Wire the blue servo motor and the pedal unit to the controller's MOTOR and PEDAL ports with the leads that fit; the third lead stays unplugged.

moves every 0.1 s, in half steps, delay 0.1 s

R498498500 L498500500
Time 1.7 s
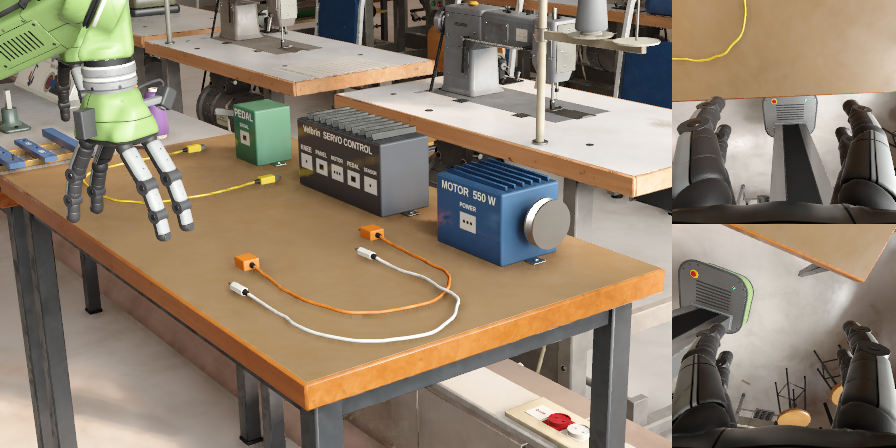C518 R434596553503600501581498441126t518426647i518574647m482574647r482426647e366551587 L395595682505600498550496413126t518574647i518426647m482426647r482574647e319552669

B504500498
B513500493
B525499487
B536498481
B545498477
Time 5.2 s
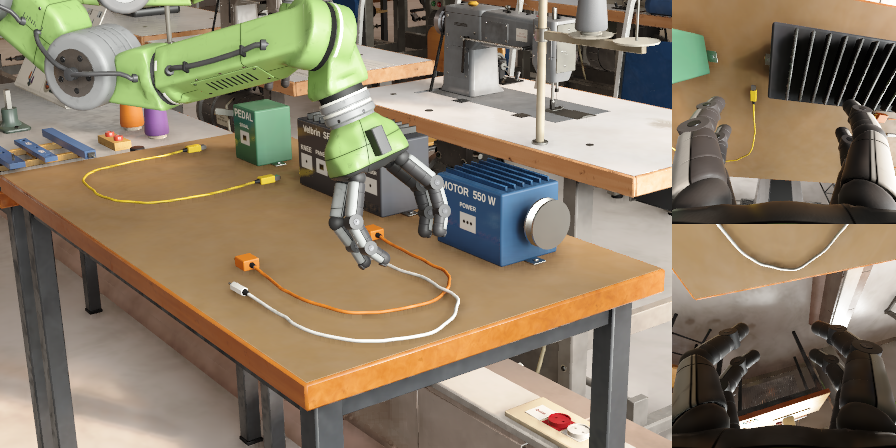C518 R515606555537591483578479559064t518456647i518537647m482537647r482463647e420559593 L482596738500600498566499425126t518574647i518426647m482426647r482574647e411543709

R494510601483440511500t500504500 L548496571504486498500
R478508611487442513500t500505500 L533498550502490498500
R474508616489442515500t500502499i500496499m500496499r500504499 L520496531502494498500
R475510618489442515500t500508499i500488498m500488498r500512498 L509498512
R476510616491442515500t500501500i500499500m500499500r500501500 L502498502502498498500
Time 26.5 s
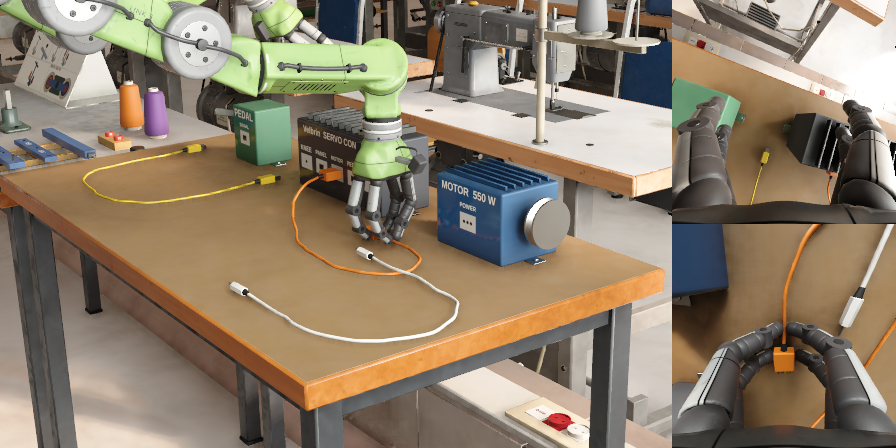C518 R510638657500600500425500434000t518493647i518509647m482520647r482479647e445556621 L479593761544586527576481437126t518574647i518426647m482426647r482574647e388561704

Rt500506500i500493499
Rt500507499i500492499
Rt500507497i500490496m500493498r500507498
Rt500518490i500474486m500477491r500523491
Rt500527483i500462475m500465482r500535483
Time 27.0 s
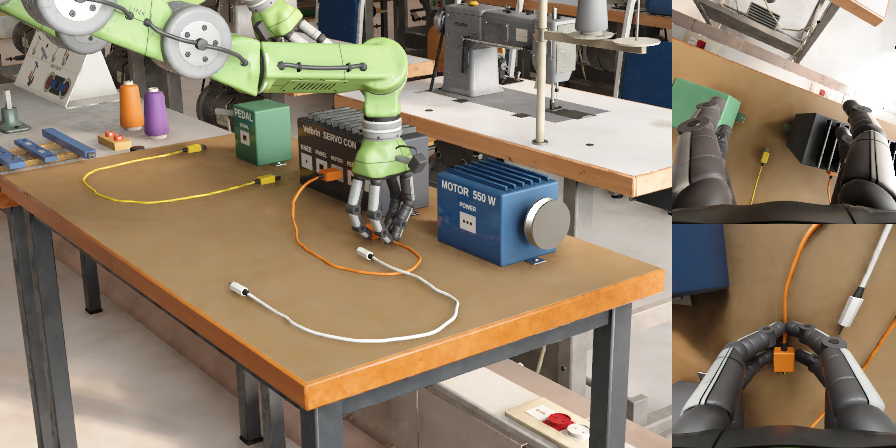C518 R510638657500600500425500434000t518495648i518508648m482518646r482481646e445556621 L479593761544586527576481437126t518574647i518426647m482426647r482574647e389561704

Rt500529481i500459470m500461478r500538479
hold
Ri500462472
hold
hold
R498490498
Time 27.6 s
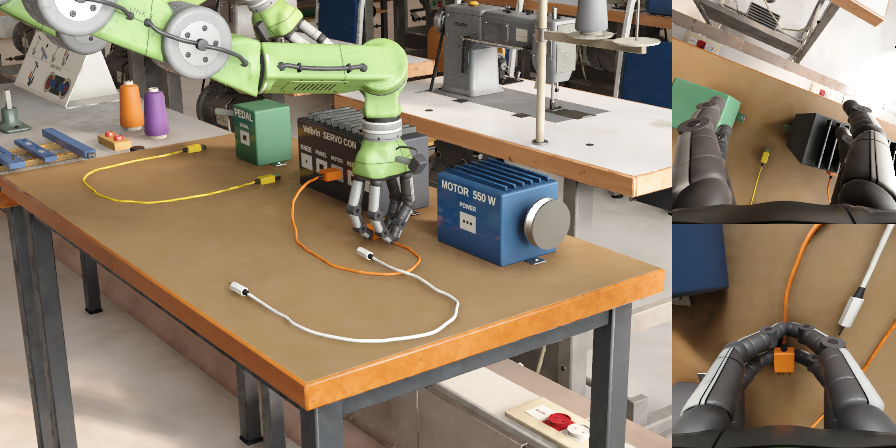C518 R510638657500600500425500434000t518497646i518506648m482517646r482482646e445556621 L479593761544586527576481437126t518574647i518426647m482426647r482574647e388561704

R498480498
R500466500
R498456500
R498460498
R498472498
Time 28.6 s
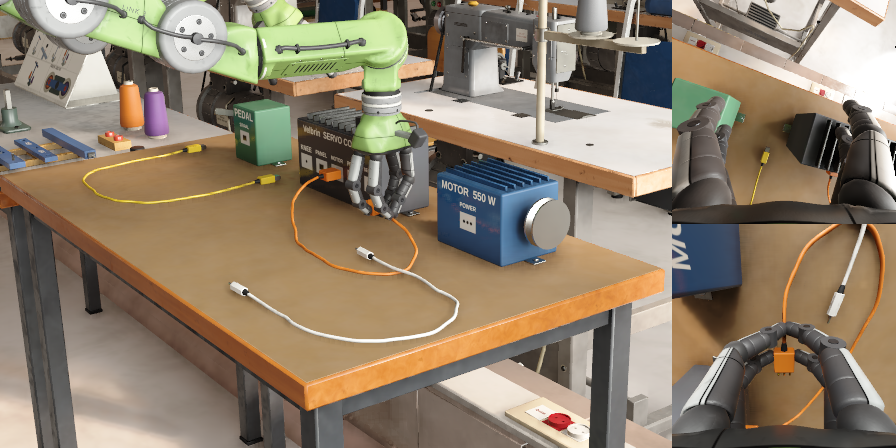C518 R511628657500600500425500434000t518498646i518506648m482517646r482482646e443554620 L479594761544586527576481437126t518574647i518426647m482426647r482574647e389561704

hold
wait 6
R498498498
hold
hold
R500496494502504496500
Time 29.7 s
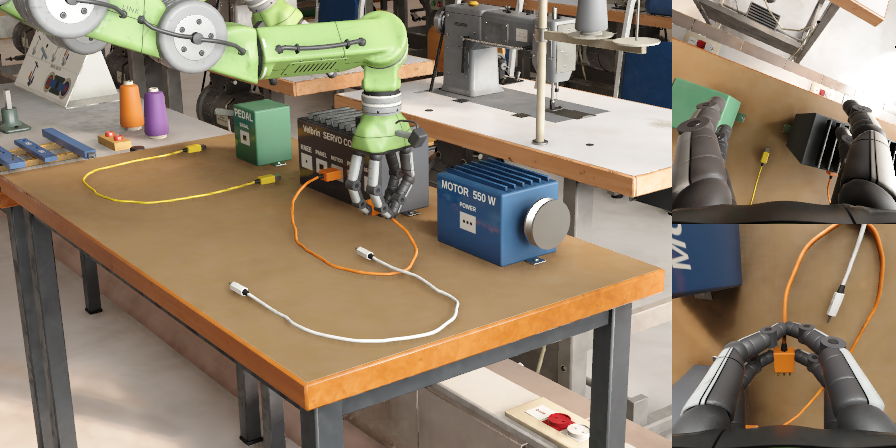C518 R511628657500600500425500434000t518498646i518506648m482517646r482482646e443554620 L479593761544586527576481437126t518574647i518426647m482426647r482574647e388561704

R499492490504510492500
R499486482509520483500
R499480474515528477500
R498474466520538471500
R500472462524544469500
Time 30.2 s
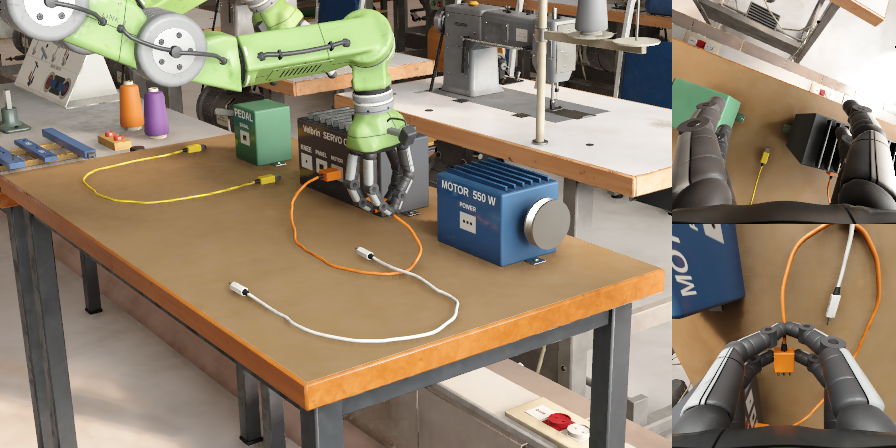C518 R511625653515599507416516449000t518498646i518506648m482517646r482482646e431560612 L479594761544586527576481437126t518574647i518426647m482426647r482574647e388561704

R502476460528548470500
R504480460529550476500
R506488458527552486500
R508496458524554497500
R508500458522558505500
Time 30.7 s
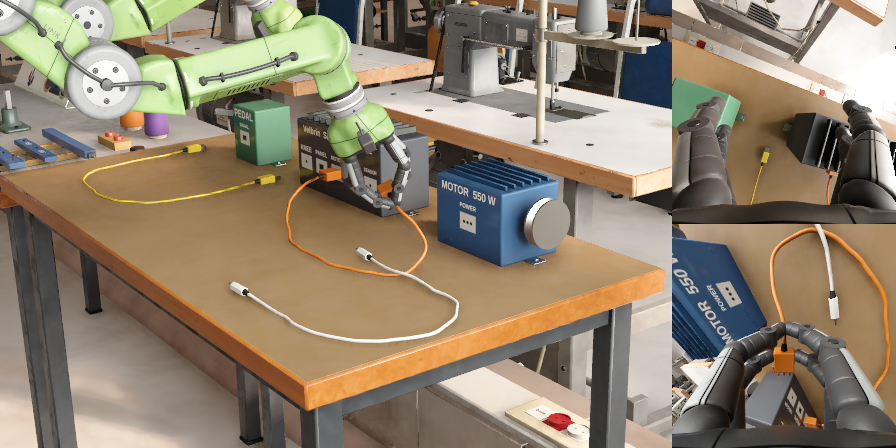C518 R513619643540590518409541498000t518497646i518506648m482517646r482482646e416566603 L479593761544586527576481437126t518574647i518426647m482426647r482574647e389560705

R508502458521558509500e498496494
R510504461517556515500
R510506463513554521500
R510508467506550530500
R510510471500546538500
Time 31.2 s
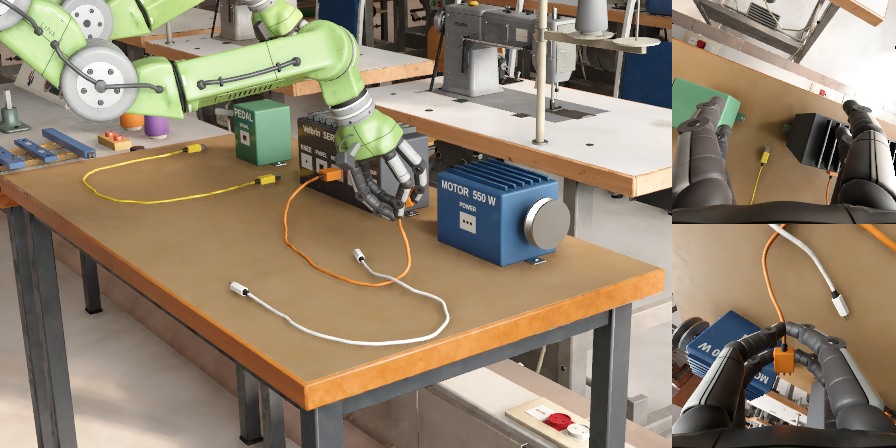C518 R516621632535593511417525551000t518498646i518506648m482517646r482482646e421564604 L479593761544586527576481437126t518574647i518426647m482426647r482574647e388560704

R513510477494544542500
R515510479490542545500
R521510487490536539500
R526512497490528529500
R526510507493518516500
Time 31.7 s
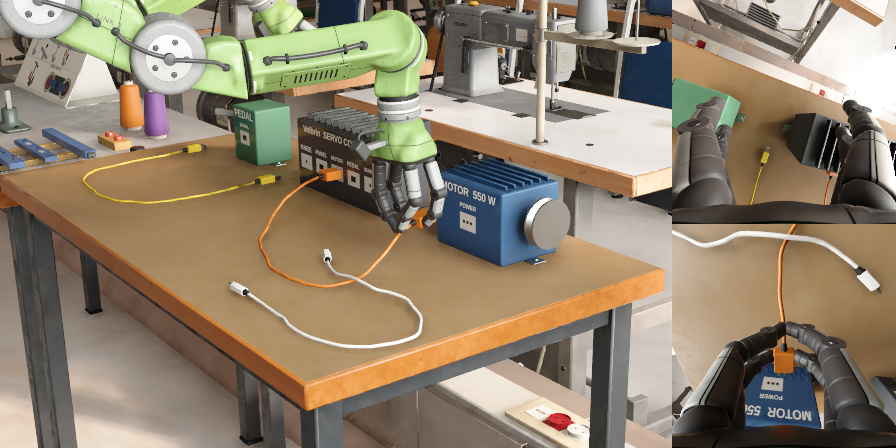C518 R520625627501600498438502578000t518498646i518506648m482517646r482482646e446555609 L479594761544586527576481437126t518574647i518426647m482426647r482574647e388560704

R527508515496510508500
R523506513
R517504511
R506502506
hold
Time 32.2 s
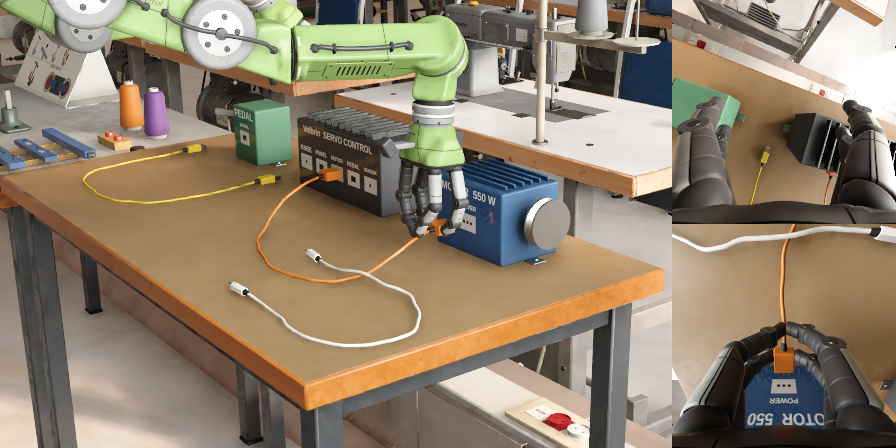C518 R526627630494600496443500582000t518498646i518506648m482517646r482482646e456551612 L479593761544586527576481437126t518574647i518426647m482426647r482574647e388560704

hold
hold
hold
hold
hold
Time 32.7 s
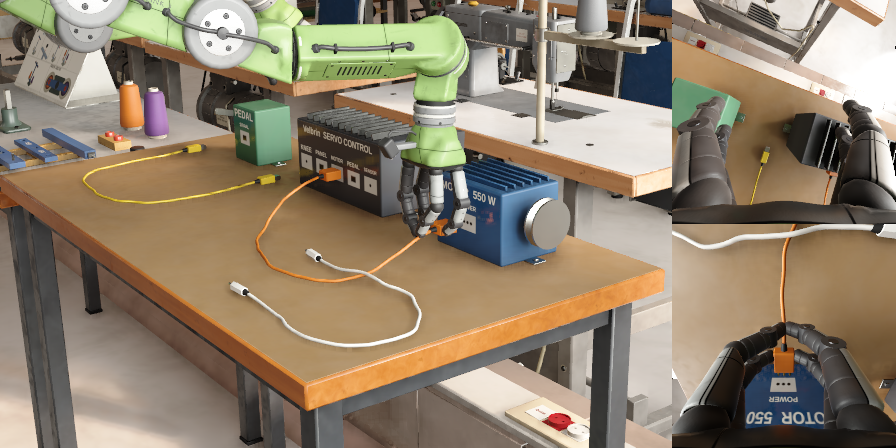C518 R526627630495600496443500582000t518498646i518506648m482517646r482482646e455551612 L479593761544586527576481437126t518574647i518426647m482426647r482574647e388560704

hold
hold
hold
hold
hold
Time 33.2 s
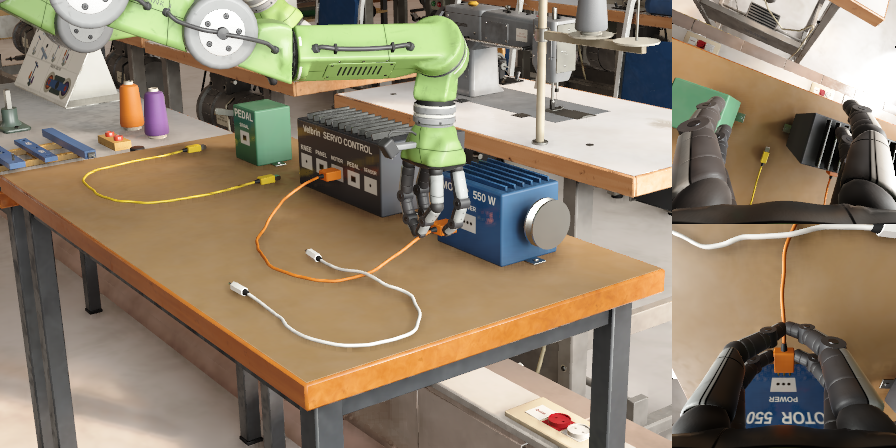C518 R526627630495600496443500582000t518498646i518506648m482517646r482482646e455551612 L479593761544586527576481437126t518574647i518426647m482426647r482574647e388560704

hold
hold
hold
hold
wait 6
R502500502
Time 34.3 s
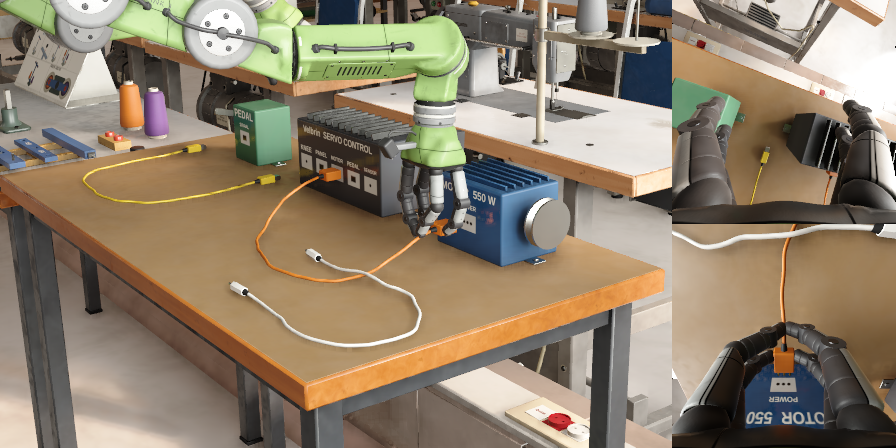C518 R526627630495600496443500582000t518498646i518506648m482517646r482482646e455551612 L479593761544586527576481437126t518574647i518426647m482426647r482574647e388560704

R506500504
R510498505
R512500507
R515498509
R513498509
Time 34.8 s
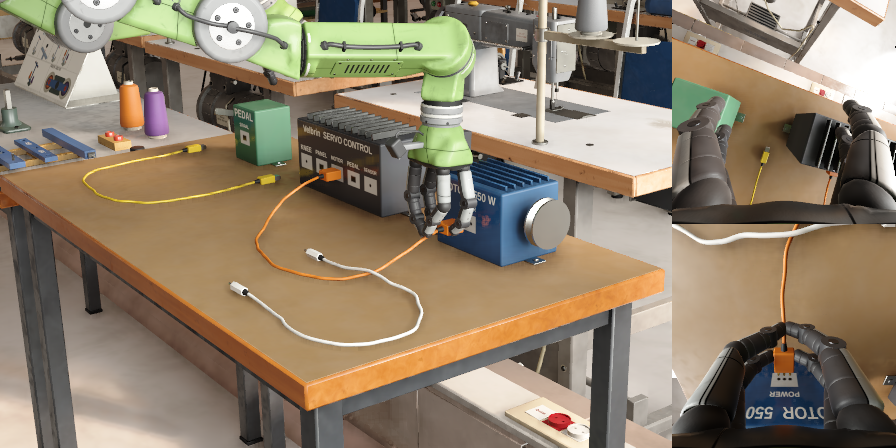C518 R530628631495600496443500582000t518498646i518506648m482517646r482482646e460549614 L479593761544586527576481437126t518574647i518426647m482426647r482574647e388560704

R508498508
R506498504
hold
hold
hold
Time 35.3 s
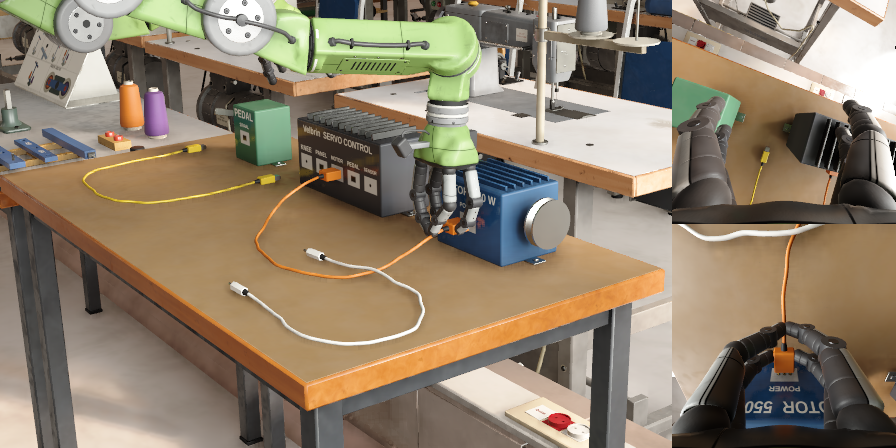C518 R531628632495600496443500582000t518498646i518506648m482517646r482482646e462548615 L478593761544586527576481437126t518574647i518426647m482426647r482574647e388560704

hold
hold
R502496502
hold
R504496502
R506496504
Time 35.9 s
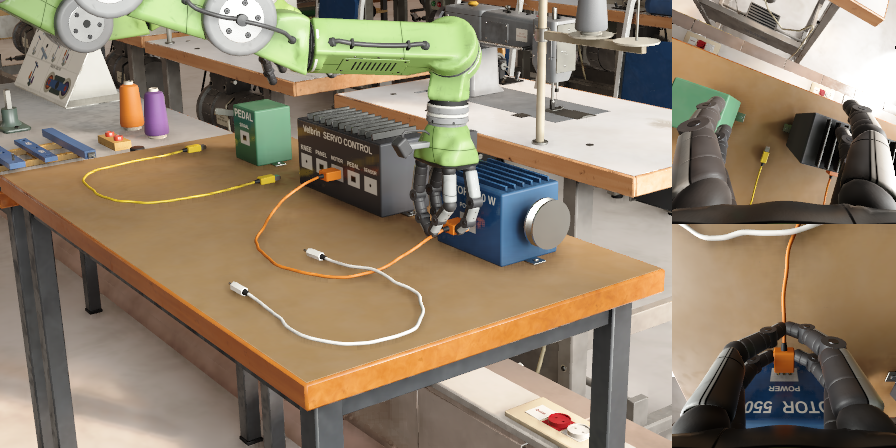C518 R531628632495600496443500582000t518498646i518506648m482517646r482482646e462548615 L479593761544586527576481437126t518574647i518426647m482426647r482574647e388560704

R510496507
R515496509
R517492511
R519492513m500462479
R521492513
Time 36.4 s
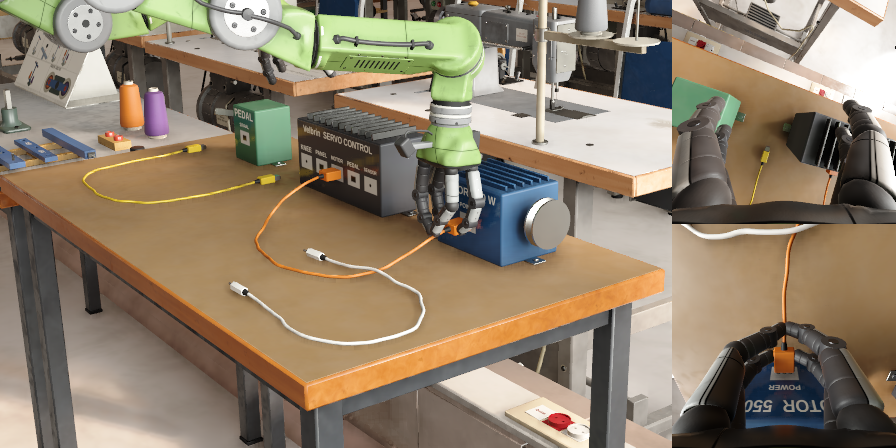C518 R532628633494600496443500582000t518498646i518506648m482518646r482482646e464546615 L478593761544586527576481437126t518574647i518426647m482426647r482574647e388560704

hold
R510496505
R506496502
R500498500
R498498498
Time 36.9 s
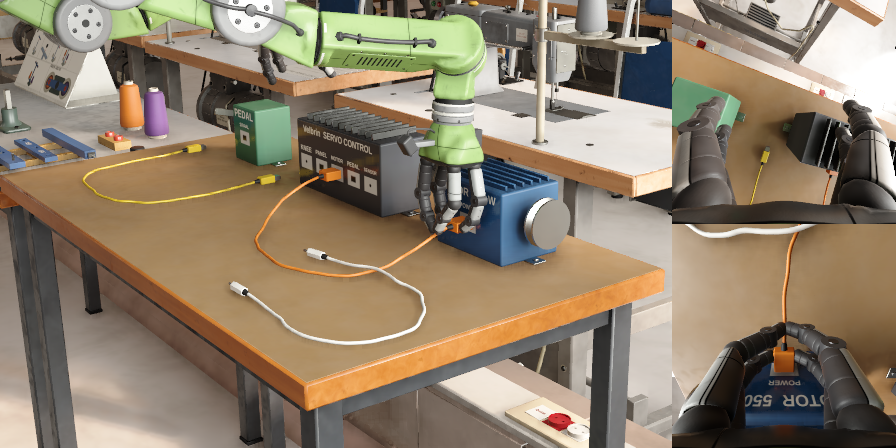C518 R532628633494600496443500582000t518498646i518506648m482518646r482482646e464546616 L478593761544586527576481437126t518574647i518426647m482426647r482574647e389560705

R496500496500500500500
R496500498
hold
hold
Rt500522486i500465476m500466482r500533483
R498500500t500505494i500484489m500481492r500519492
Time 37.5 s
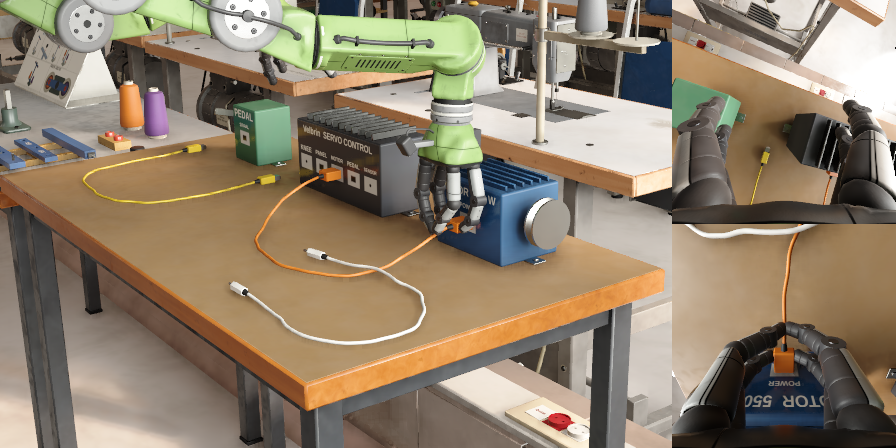C518 R532628633494600496443500582000t518497646i518506648m482518646r482482646e463547615 L479593761544586527576481437126t518574647i518426647m482426647r482574647e388560704

Rt500485499i500509497m500500499r500500499
Rt500479500i500519499m500507500r500493500
R500500500m500508500r500492500
Rm500508501r500493501
Rm500503501r500497501
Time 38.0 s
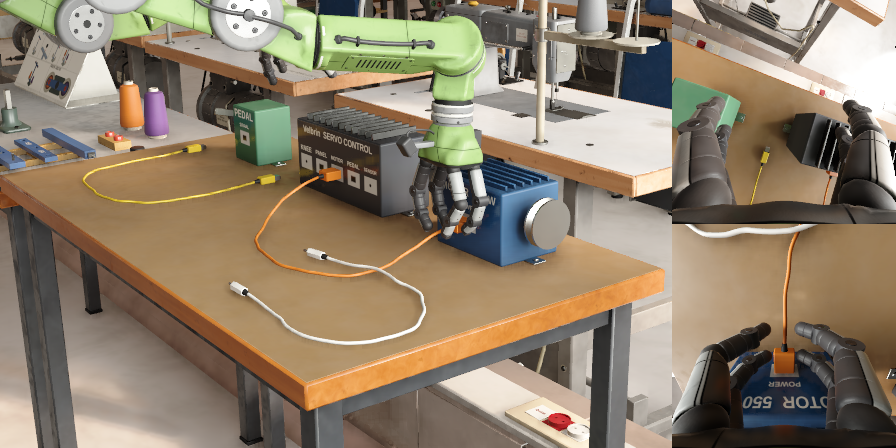C518 R533628633494600496443500582031t518476646i518523646m482525646r482475646e464546615 L479594761543586527576481437126t518574647i518426647m482426647r482574647e388560704

Rr500500501
R496494498m500499500r500501500
R496492498
R498494498
hold
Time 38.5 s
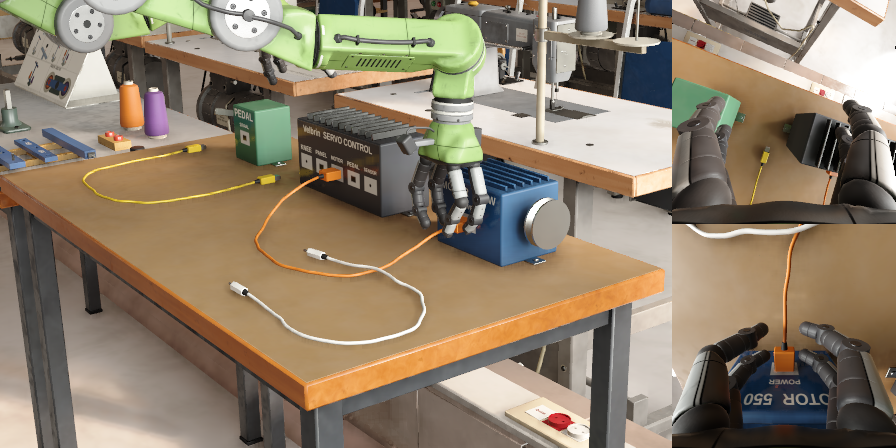C518 R533627633494600496443500582033t518476646i518525646m482526647r482475647e463546615 L479593761544586527576481437126t518574647i518426647m482426647r482574647e388560704

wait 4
R496498500
hold
R496498500
hold
hold
R496490498 L492502504498494498500t500497500i500503500m500503500r500497500
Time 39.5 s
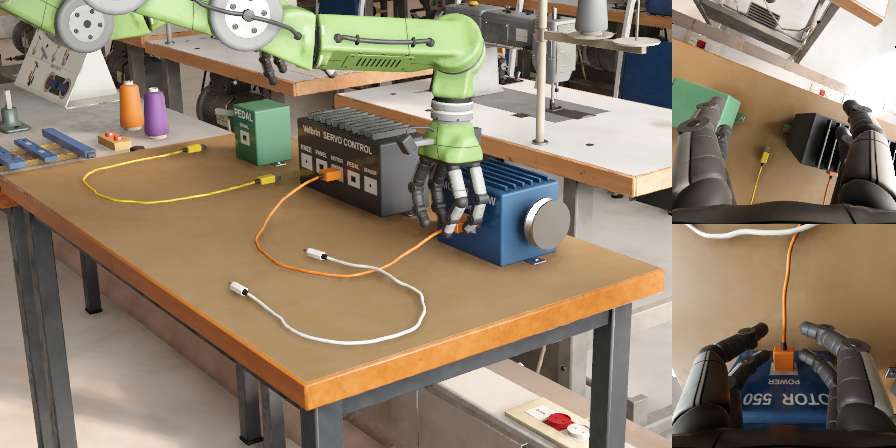C518 R532627633494600496443500582033t518476646i518525646m482526647r482475647e463546615 L479593761544586527576481437126t518574647i518426647m482426647r482574647e388560704

R492480494 L484504509496486496500t500492500i500509500m500509500r500491500
R481470489502502494500 L471510518490476493500t500488500i500512500m500512500r500488500
R471464482503502488500 L461514524485464491500t500489500i500511500m500511500r500489500
R456462474507502478500 L452518531483454487500t500492500i500511500m500511500r500489500
R444462467508504469500e382562463 L444522535481448485500t500494500i500511500m500511500r500489500
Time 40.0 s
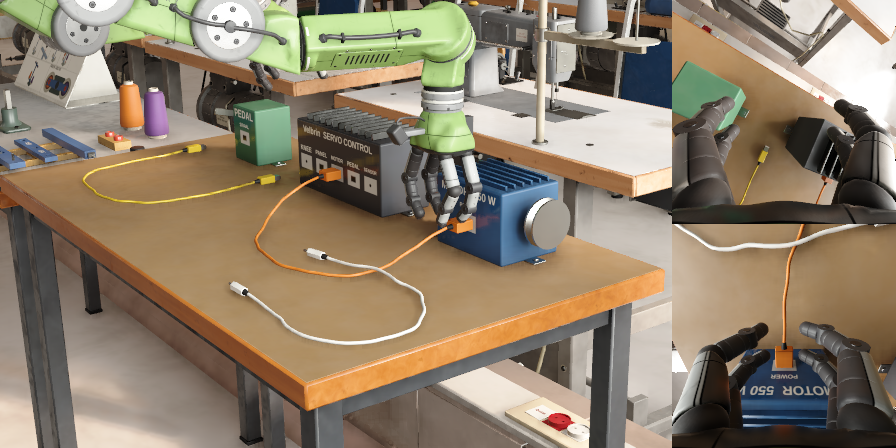C518 R529621631501600498444503583033t518476646i518525646m482526647r482475647e449553611 L473596766542586529586472458105t518561647i518439647m482439647r482561647e384562704

R434468460510506461500 L442524535479444485500t500495500i500511500m500511500r500489500
R432472458512506455500 L444524533479444485500t500494500i500511500m500511500r500489500
R438478461514504457500 L446522533481444485500t500493500i500511500m500511500r500489500
R448482467512504463500 L444526531481444485500t500492500i500511500m500511500r500489500
R463488476509504473500 L446524529481444485500t500492500i500512500m500512500r500488500
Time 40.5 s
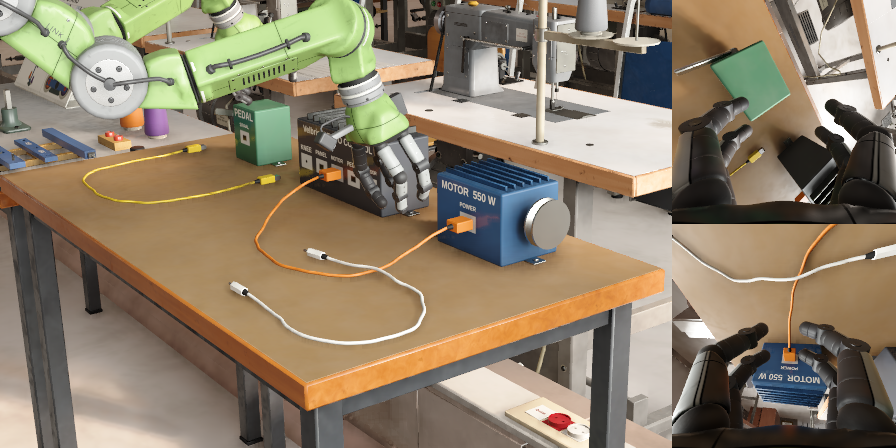C518 R513612621538592507450513586033t518475646i518525646m482526647r482475647e412566600 L457603776539586533589456512079t518551647i518456647m482456647r482544647e378566703

R477492485505502484500 L447524527481444485500t500491500i500512500m500512500r500488500
R490496493502502492500 L449522527483446483500t500491500i500505500m500505500r500495500
L447524525485446483500t500491500i500505500m500505500r500495500
L445524523485444483500t500489500
L447522523483444481500t500494499i500512498m500512498r500488498
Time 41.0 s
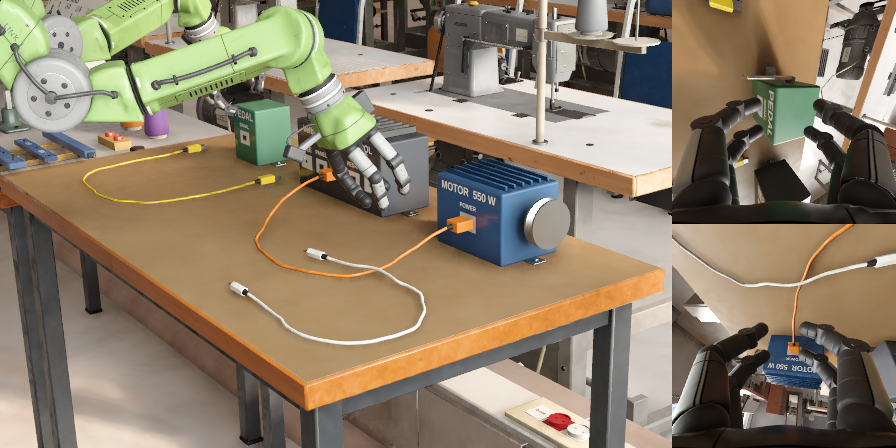C518 R509611619548588509454516587033t518475646i518525646m482526647r482475647e404567599 L443610784534586537562450561054t518537647i518468647m482468647r482532647e374569700

L449522523483444483500t500499500i500502500m500502500r500498500
L451522523483444485500t500497499i500503499m500503499r500497499
L453522523479446489500t500497500i500496500m500496500r500504500
L455520525476446493500t500497500i500497500m500497500r500503500
L457520526474446499500
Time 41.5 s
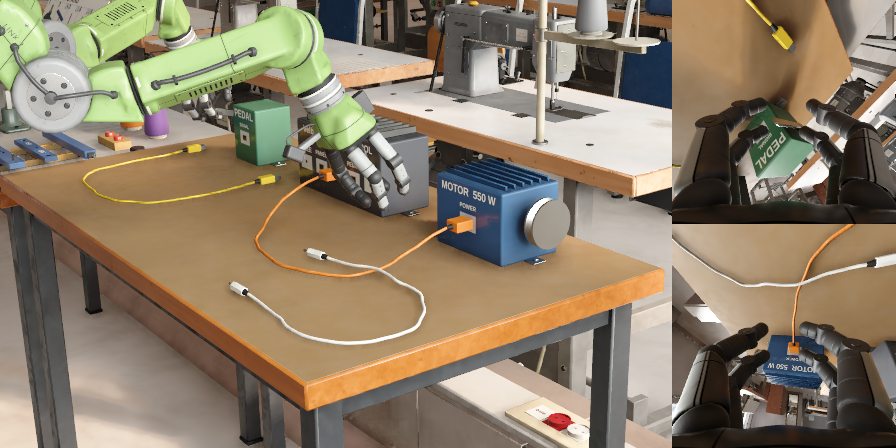C518 R509611618548587509454516587033t518475646i518525646m482526647r482475647e404567599 L429616790526589537515458590042t518530646i518472646m482472646r482528646e373570703

L460518528472448506500
L462516528472448510500
L464516528472446510500
L465518526477448511500
L467520524481452513500
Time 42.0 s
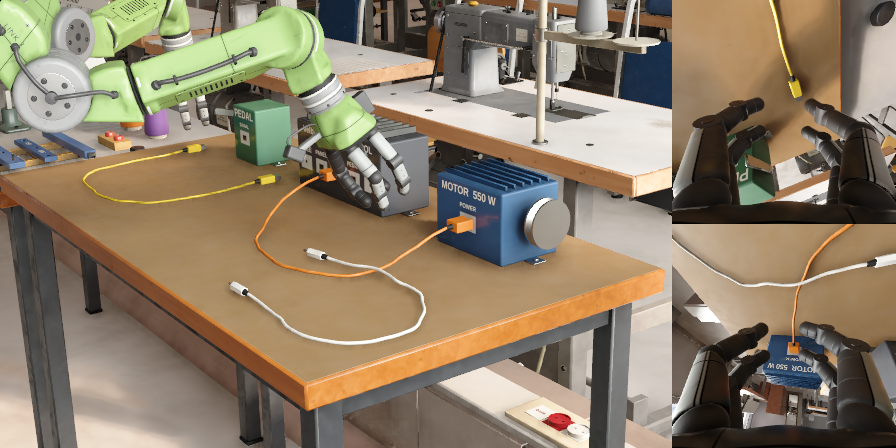C518 R509611619548588509454516587033t518475646i518525646m482526647r482475647e404567599 L419622798506598521468482593044t518530647i518470646m482470646r482530646e380565718

L475524517487462511500
L483526511490474509500
L490522507494486506500
L496514502498494502500
L498506498
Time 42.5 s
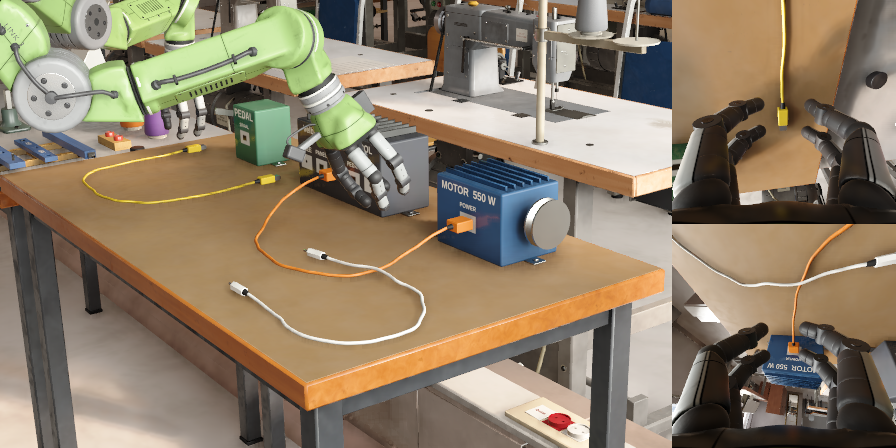C518 R509611619548588509454516587033t518475646i518525646m482526647r482475647e404567599 L414629802493599511446487583044t518530647i518470646m482470646r482530646e383563726

hold
hold
L500498498
hold
R500500498 L500500500
hold
